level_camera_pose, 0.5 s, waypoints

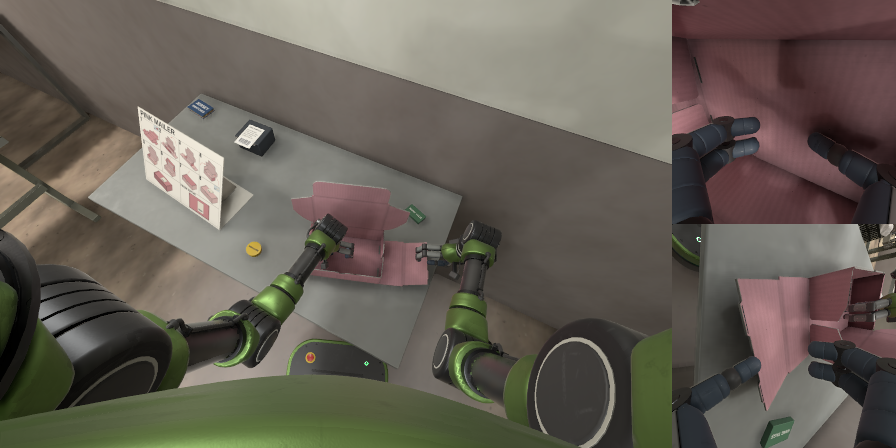R 286 907 340, -68 72 10, -72 -69 10, 45, tips 0 -31 129, 12 31 130, -12 31 131. L 13 954 380, 41 91 5, -90 40 16, 46, tips 0 32 129, 12 -31 131, -12 -31 131. Base. Camera 971, 0 89 46, 100 0 0
R571727335432572510428431510045t500500500i500500500m500500500 L503738345541591505410540516046t500500500i500500500m500500500 B500500500

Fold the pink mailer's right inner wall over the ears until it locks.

R560709337431572509428431509043t500503500i500500501 L503741345543590504411542516062t500520505m500499500
